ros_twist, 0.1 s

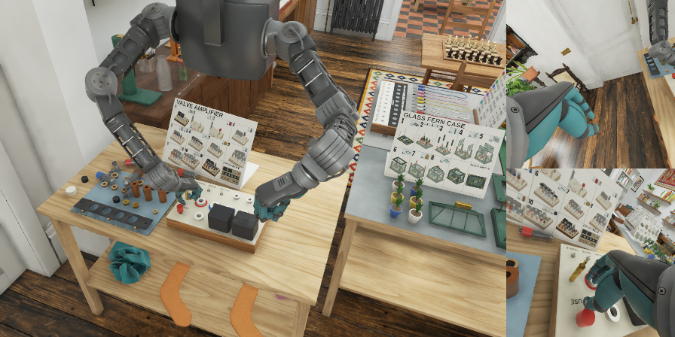R 327 -36 910, -4 -3 -100, -86 52 2, 33, tips 11 26 124, 24 74 125, 6 75 125, -10 40 66. L 651 371 1289, 2 -5 -100, -49 87 -5, 4, tips 15 -33 124, 16 -61 125, 7 -43 74, -10 -40 66. Base. Camera 1247 519 1936, -74 -24 -63, -33 94 3

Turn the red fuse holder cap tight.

right_twist: {linear: {x: 0.000, y: 0.000, z: 0.000}, angular: {x: 0.00, y: 0.00, z: 0.00}}
right_gripper: {position: 0.046}
right_thumb: {thumb_x: 0.000, thumb_y: 0.000, thumb_z: 0.000}
right_index: {index_x: 0.000, index_y: -0.011, index_z: 0.000}
right_middle: {middle_x: 0.000, middle_y: -0.017, middle_z: 0.000}
right_ring: {ring_x: 0.000, ring_y: 0.000, ring_z: 0.000}
left_twist: {linear: {x: 0.000, y: 0.000, z: 0.000}, angular: {x: 0.00, y: 0.00, z: 0.00}}
left_gripper: {position: 0.005}
left_thumb: {thumb_x: 0.000, thumb_y: 0.000, thumb_z: 0.000}
left_index: {index_x: 0.000, index_y: 0.000, index_z: 0.000}
left_middle: {middle_x: 0.000, middle_y: 0.000, middle_z: 0.000}
left_ring: {ring_x: 0.000, ring_y: 0.000, ring_z: 0.000}
cmd_vel: {linear: {x: 0.000, y: 0.000}, angular: {z: 0.00}}
